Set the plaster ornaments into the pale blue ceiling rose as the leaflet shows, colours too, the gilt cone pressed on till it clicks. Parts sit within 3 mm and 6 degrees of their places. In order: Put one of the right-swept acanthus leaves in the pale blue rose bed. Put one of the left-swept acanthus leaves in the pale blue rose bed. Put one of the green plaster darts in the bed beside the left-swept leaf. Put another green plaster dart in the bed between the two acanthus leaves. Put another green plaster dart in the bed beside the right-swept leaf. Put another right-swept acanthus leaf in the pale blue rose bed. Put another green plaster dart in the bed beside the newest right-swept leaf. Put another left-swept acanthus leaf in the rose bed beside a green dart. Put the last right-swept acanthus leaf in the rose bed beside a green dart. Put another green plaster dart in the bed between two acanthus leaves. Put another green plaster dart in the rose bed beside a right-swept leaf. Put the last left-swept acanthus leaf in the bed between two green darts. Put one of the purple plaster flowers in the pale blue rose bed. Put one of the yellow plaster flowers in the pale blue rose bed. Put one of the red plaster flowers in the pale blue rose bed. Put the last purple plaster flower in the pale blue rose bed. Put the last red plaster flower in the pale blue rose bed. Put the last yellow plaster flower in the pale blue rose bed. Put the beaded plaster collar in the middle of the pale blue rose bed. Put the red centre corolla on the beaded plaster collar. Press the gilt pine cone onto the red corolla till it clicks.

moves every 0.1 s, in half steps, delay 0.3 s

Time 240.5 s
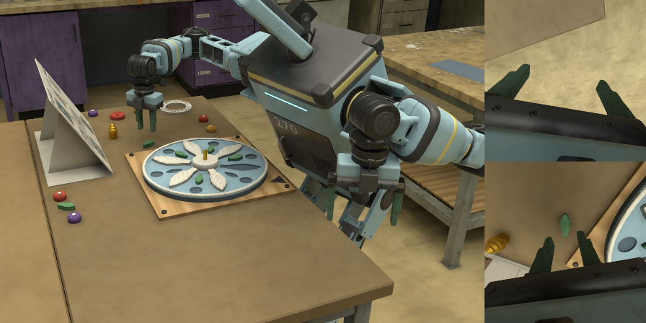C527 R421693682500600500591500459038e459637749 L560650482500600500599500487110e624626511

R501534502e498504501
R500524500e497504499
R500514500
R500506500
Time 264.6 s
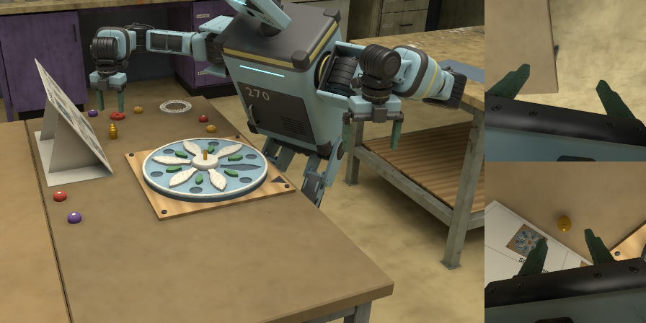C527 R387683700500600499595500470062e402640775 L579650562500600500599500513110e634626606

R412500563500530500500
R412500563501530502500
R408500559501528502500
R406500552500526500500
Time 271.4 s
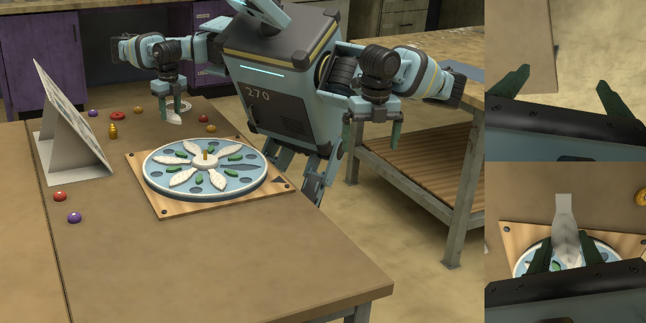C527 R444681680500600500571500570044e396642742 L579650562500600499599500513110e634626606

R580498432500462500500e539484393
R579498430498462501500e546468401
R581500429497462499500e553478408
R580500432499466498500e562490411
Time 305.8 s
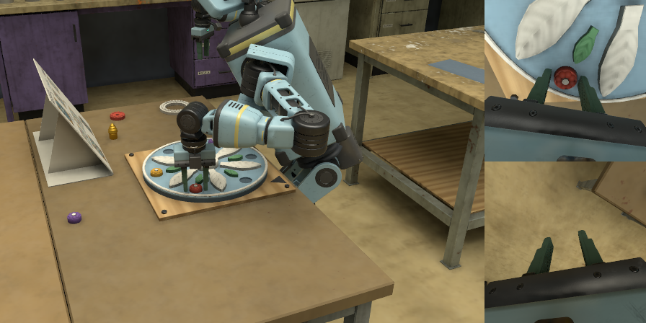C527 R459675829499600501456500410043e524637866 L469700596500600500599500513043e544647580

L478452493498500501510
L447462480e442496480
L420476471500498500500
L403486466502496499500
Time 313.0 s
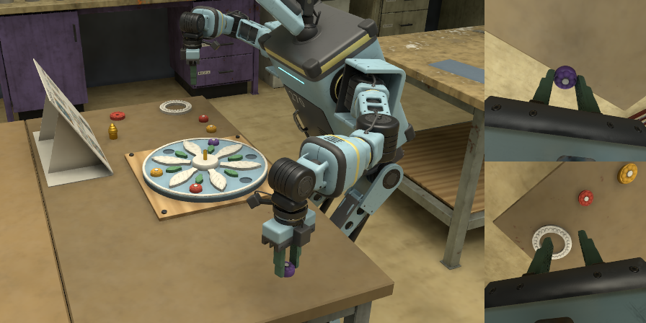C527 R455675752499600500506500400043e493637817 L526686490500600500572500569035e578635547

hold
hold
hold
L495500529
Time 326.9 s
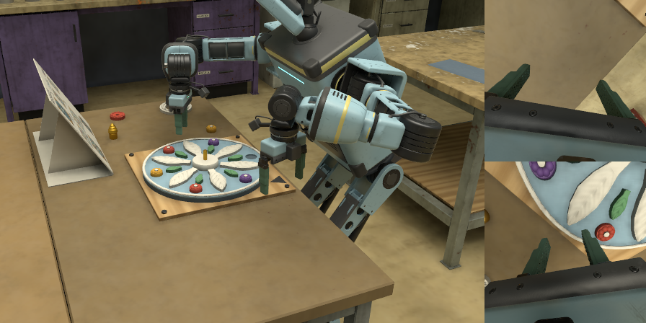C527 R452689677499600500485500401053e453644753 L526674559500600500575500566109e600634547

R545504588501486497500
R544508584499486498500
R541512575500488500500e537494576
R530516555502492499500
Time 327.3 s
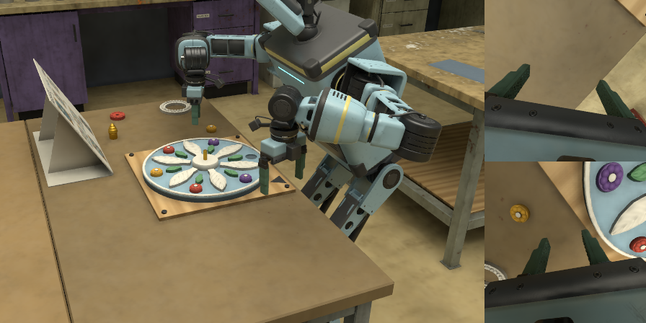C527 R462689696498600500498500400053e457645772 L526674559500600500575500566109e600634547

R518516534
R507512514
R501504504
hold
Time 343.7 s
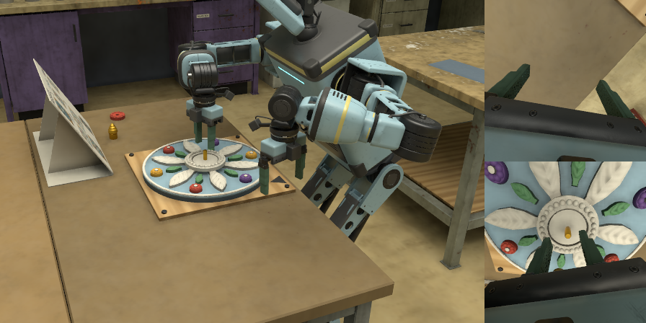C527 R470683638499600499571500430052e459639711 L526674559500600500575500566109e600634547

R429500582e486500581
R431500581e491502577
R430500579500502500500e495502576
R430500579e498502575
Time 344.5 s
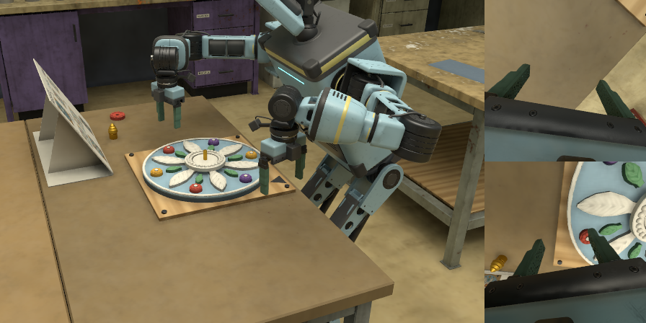C527 R439683675500600499570500429072e452640748 L526674559500600500575500566109e600635547

R428500580
R428500580500502500500
R430500579
R432500579e509492531
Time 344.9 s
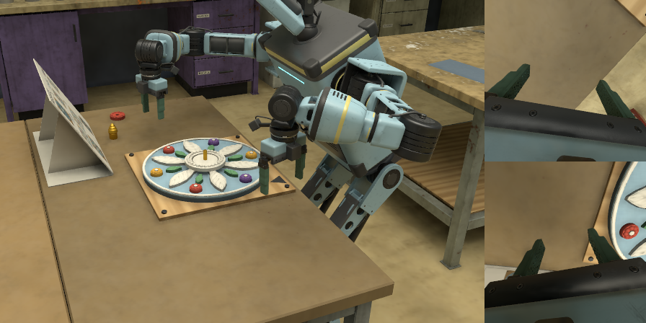C527 R424683693499600500571500429072e454640761 L526674559500600500575500566109e600634547

R430500579e509490526
R429500582e507496519
R431502581e504494511
R430506579
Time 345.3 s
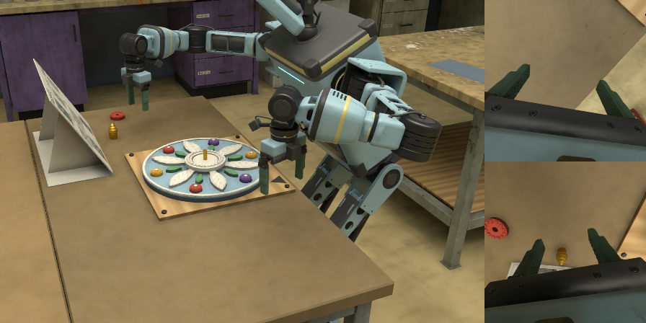C527 R408683711500600499570500428072e456640770 L526674559500600500575500566109e600634547

R431510577
R434524572
R441536563
R461540541
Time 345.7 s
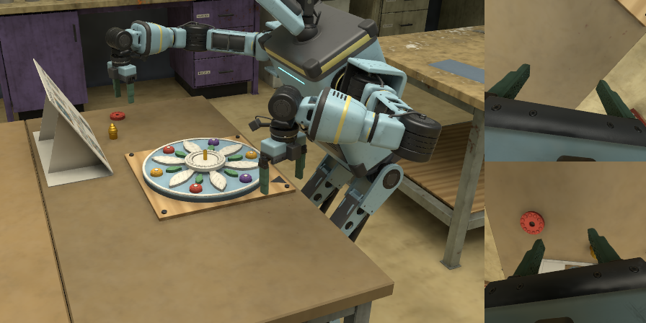C527 R391684731500600500570500428072e457639771 L526674559500600500575500566109e600634547

R481536519
R493522505
hold
hold
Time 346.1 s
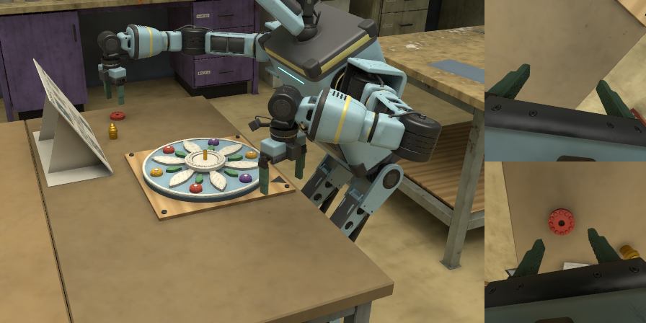C527 R383691741500600500570500428072e455641767 L526674559500600500575500566109e600634547

R502500499500502500500
hold
hold
R501520504
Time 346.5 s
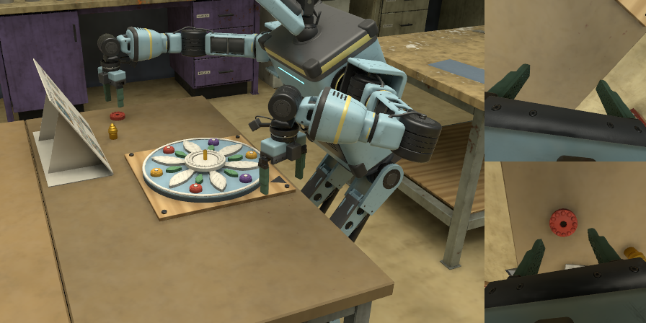C527 R382693742499600500570500428072e455642767 L526674559500600500575500566109e600634547

R505540509
R505548509
R502544506
R501534504
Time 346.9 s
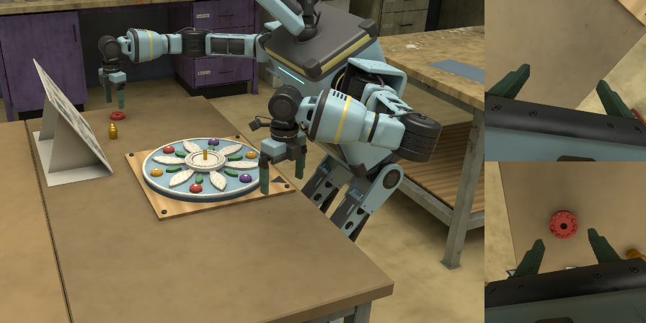C527 R383696742500600500569500428072e455643767 L526674559500600500575500566109e600634547

R501524502
R500514500
R500508500
hold
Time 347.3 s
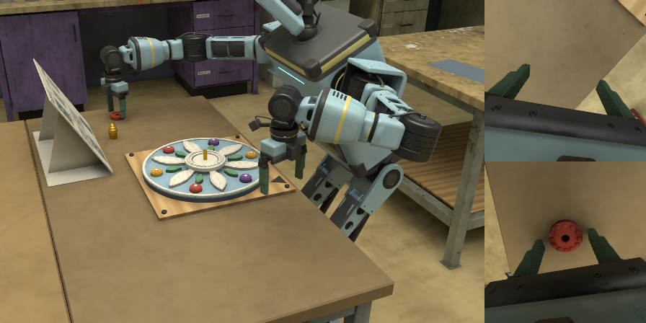C527 R383705743499600500569500428072e456647769 L526674559501600500575500566109e600634547

hold
R499500498500500500479
hold
hold
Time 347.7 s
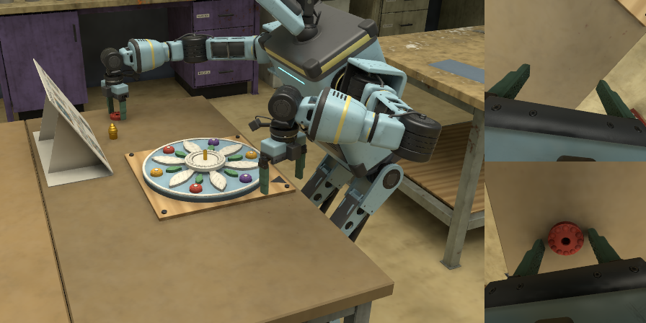C527 R383706744499600500569500428072e456648769 L526674559500600500575500566109e600634547

hold
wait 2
R502468499500500500494e503480508
R503434497e501464508
R512412487500498500500
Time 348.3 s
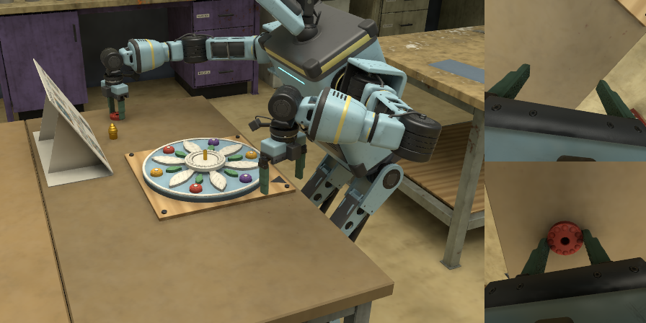C527 R383706743499600500569500428055e456648768 L526674559500600500575500566109e600634547

R527412469
R544426449500498500500
R557448433
R566470422499498498500
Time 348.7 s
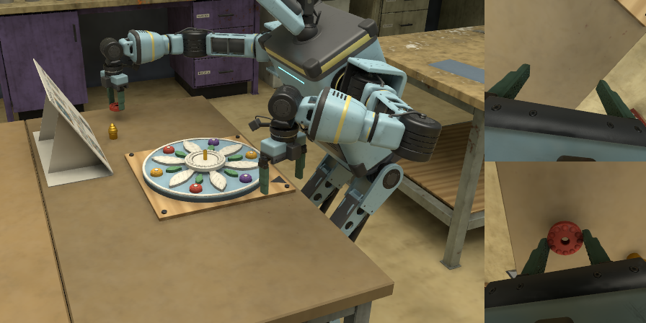C527 R385692741499600500570501429055e457640771 L526674559501600500575500566109e600634547

R569486419499498498500e501492502
R568496417499498498500e497496492
R568498417500498500500e495502485
R570500416500496500500
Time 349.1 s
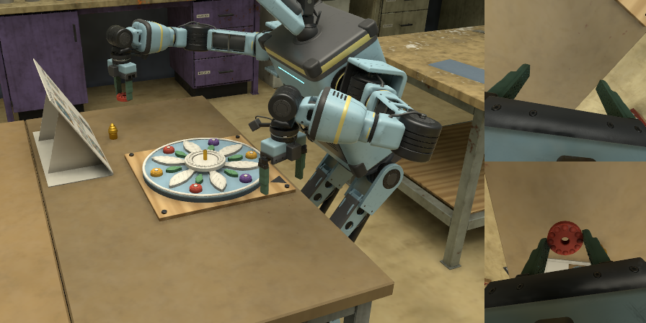C527 R396682728499600500571501429055e457639773 L526674559501600500575500566109e600634547

R568502417
R568500417499498498500
R570500416499496498500
R570500416e489496451
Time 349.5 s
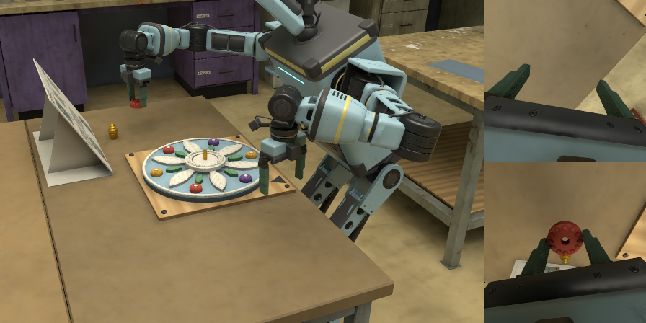C527 R411681709499600500572501431055e456639771 L526674559501600500575500566109e600634547

R568500417500498500500e490494446
R568500417500496500500e491498444
R568502417e492500435 Le502494499
R568498417500498500500
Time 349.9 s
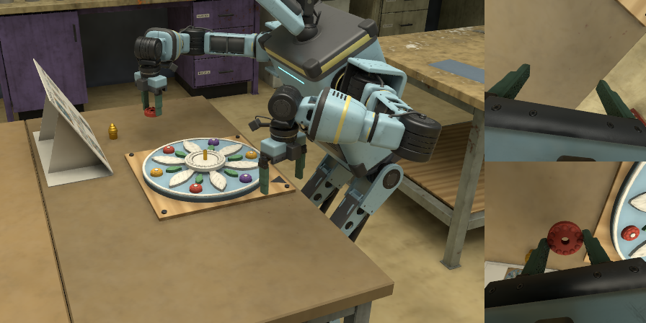C527 R427681690499600500574500432055e454639761 L526674559501600500575500566109e600634547

R568498417500498500500
R570500416500496500500
R568500417
R568500417e512494420
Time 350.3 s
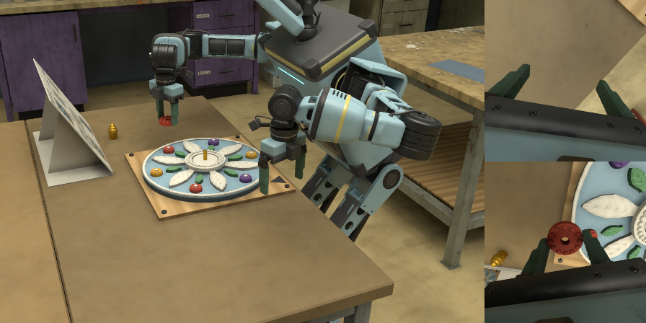C527 R442681672499600500575501434055e452639747 L526674559500600500575500566109e600633547

R567500419497498499500e517492420
R567502419e522496418
R563506425500498500500
R548508443
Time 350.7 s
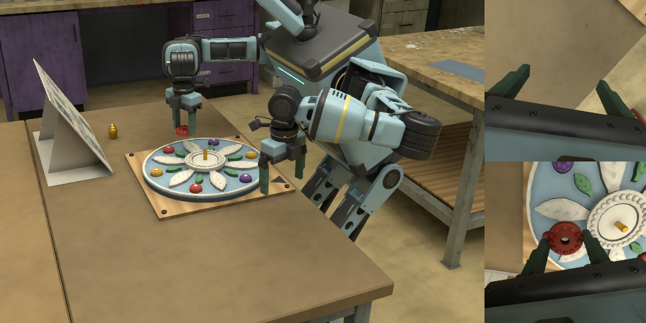C527 R457681653499600500576501435055e454639728 L526674559501600500575500566109e600633547

R532508464
R515506482
hold
hold
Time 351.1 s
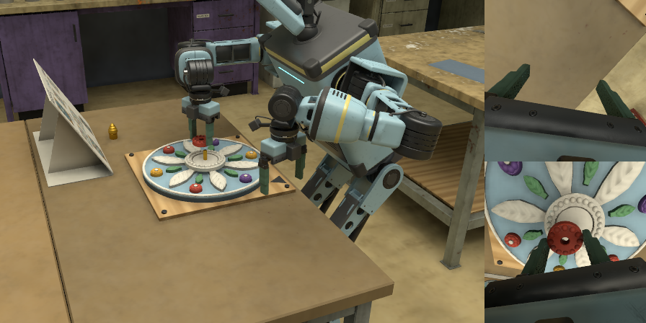C527 R470682637499600500577501436055e459638712 L526674559501600500575500566109e600633547

hold
R500504500
R500508500
R500512500
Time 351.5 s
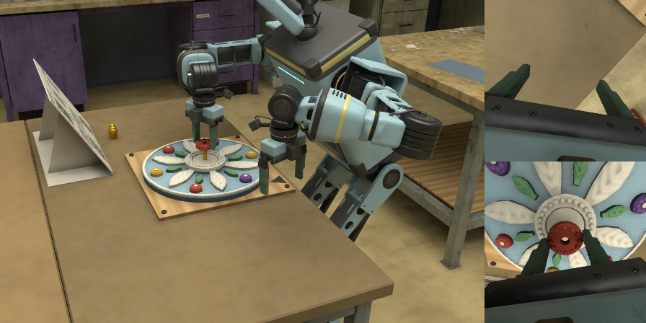C527 R472683635499600500577500436055e460639710 L526674559501600500575500566109e600633547

R500514500
R500516500
R500518500
R500522500
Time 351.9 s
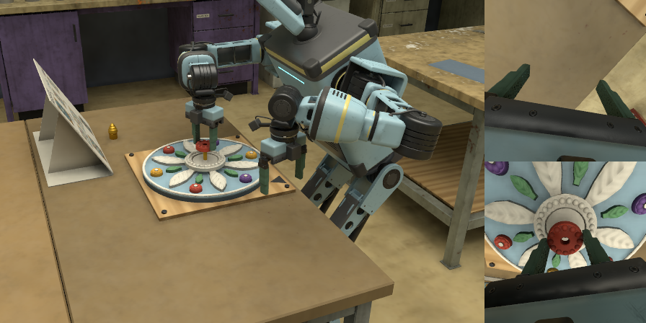C527 R472685634499600500577500436055e460640710 L526674559500600500575500566109e600633547

R500524500
R500522500
R500518500
R500514500
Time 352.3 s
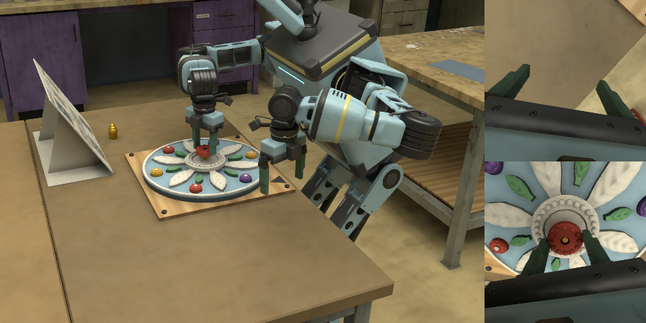C527 R472689634499600500577500436055e460642710 L526674559500600500575500566109e600633547

R500508500
hold
R500500500
hold
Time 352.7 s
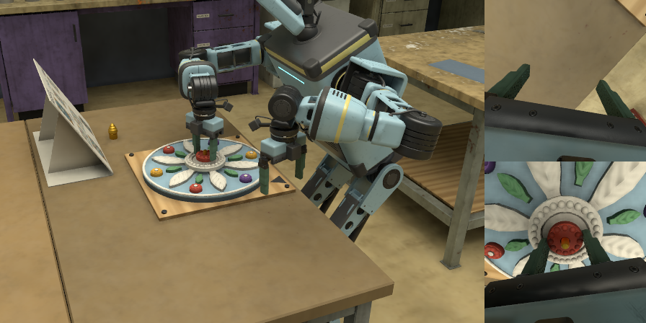C527 R472693635499600500577501436055e460644710 L526674559500600500575500566109e600633547

hold
R500500500500500500510
R500500500500500500507
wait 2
R500486500
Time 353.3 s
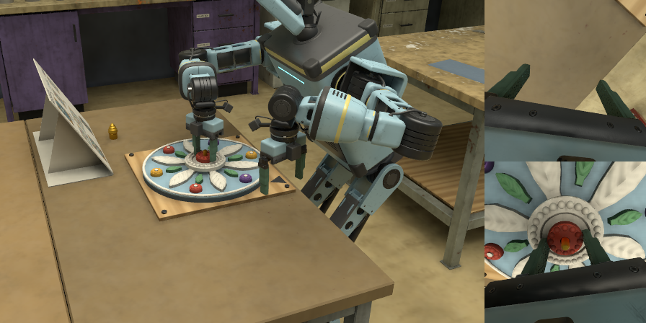C527 R472694635499600500577500436065e460645710 L526674559500600500575500566109e600633547

R500460500e499474498
R488450508e496468506
R466460524500498500500e487476530
R442476541500498500489
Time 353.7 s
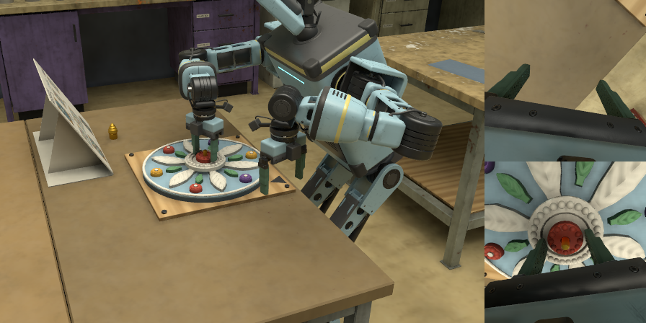C527 R472692635499600500577500436062e460644710 L526674559500600500575500566109e600633547

R424486556
R415492561500498500500
R414498562
R412500563500498500500
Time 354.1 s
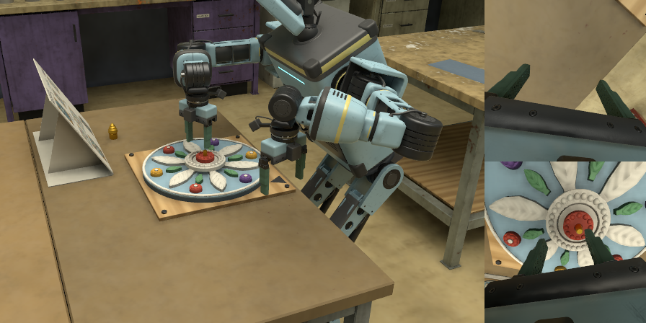C527 R465684640499600500577500437061e457639716 L526674559500600500575500566109e600633547

R414500562e489494555
R414500562500498500500e492492551
R415498561
R414500562500498500500
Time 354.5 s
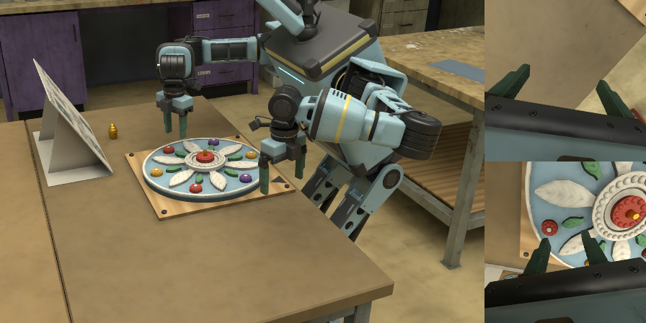C527 R446683654499600499578500438051e454639729 L526674559500600500575500566109e600633547

R414502562
R413500560500498500500
R413500560
R415500561501498502500e501492515
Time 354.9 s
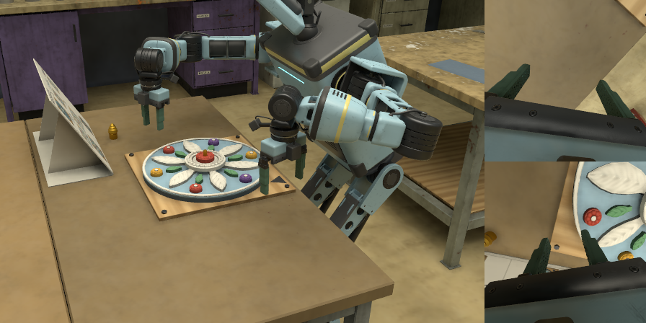C527 R427683668500600499579500439051e452639740 L526674559500600500575500566109e600633547

R415502561e499488504
R417506559
R418516556500498500500
R433520545
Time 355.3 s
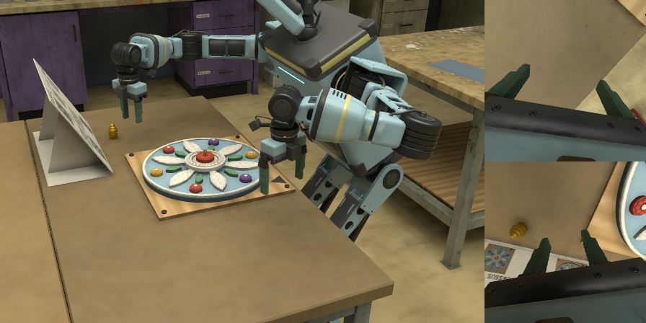C527 R408683682500600499580500440051e452638744 L526674559500600500575500566109e600633547

R457526530
R479522514
R492510503
R498502501
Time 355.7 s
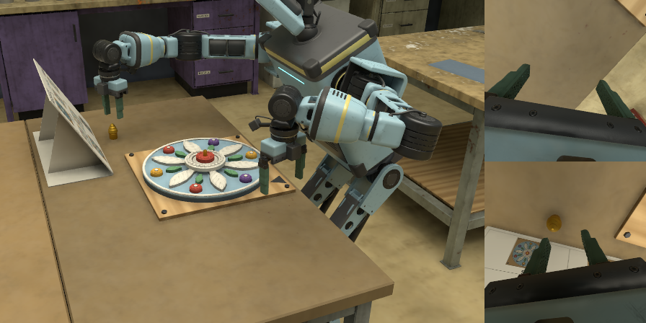C527 R390686695500600499581500441051e452638739 L526674559500600500575500566109e600633547

R500500500
hold
R501514502
R503538509
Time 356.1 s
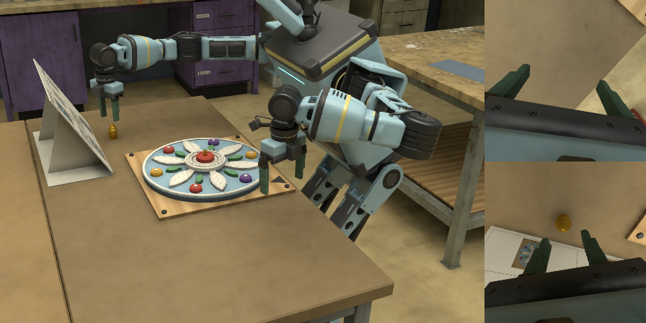C527 R388688696500600500581500441051e452639738 L526674559500600500575500566109e600633547

R502556512
R500560506
R500550500
R501534497
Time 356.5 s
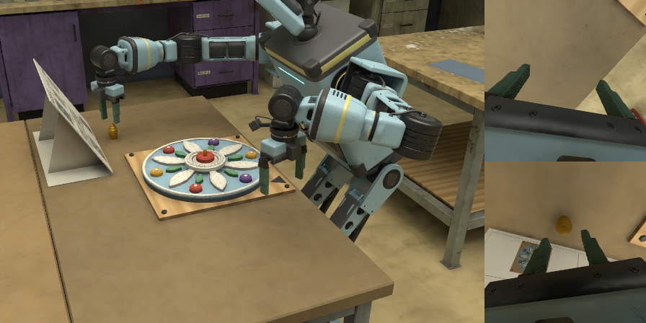C527 R388692697500600500581500441051e452641740 L526674559500600500575500566109e600633547

R500520500
R500510500
hold
R500502500
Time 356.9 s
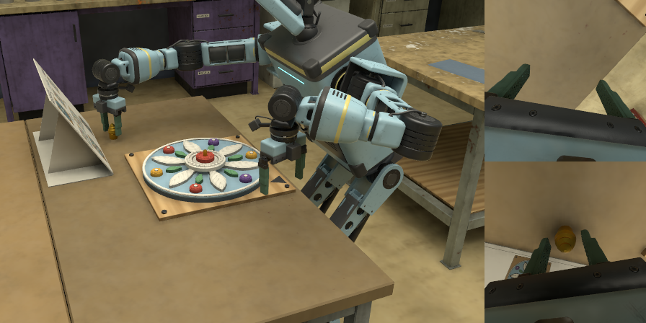C527 R388703698500600500581500441051e453647741 L526674559500600500575500566109e600633547

R500500500500500500475
hold
hold
hold
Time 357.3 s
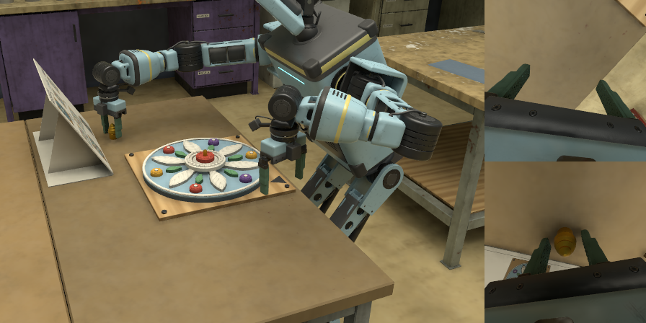C527 R388704698499600500581500441051e453647741 L526674559500600500575500566109e600633547

hold
hold
R500468500500500500490e499478504
R504434499e500462511
R517412488e498456513
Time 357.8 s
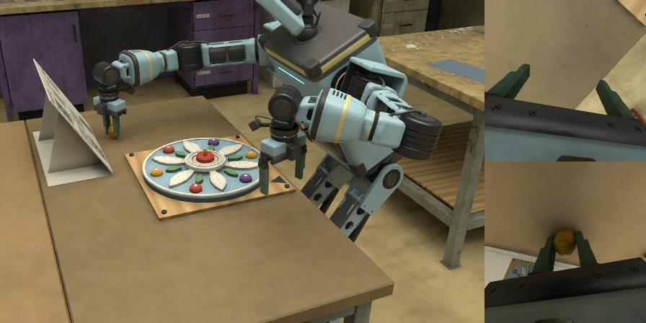C527 R388704698500600500581500441032e453647741 L526674559500600500575500566109e600633547

R534410476
R554424460
R573448447
R585472439
